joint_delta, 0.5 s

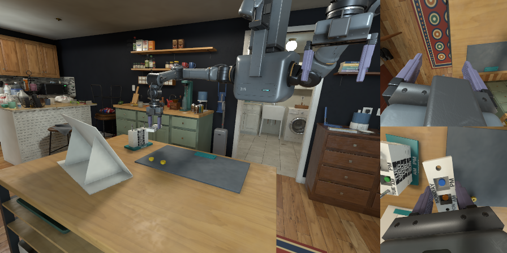R joints 95 69 -107 95 -77 1 84, 453 -463 173, 0 0 -100, -52 86 0, 50. L joints 141 32 -143 76 -83 45 116, 542 374 470, 0 0 -100, 0 -100 0, 94. Torso joints 775. Base. Camera 1086 425 432, -72 -66 -23, -68 73 5

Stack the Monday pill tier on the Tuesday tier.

R584489406280497579476491 L500501500501500499501500 B500500500
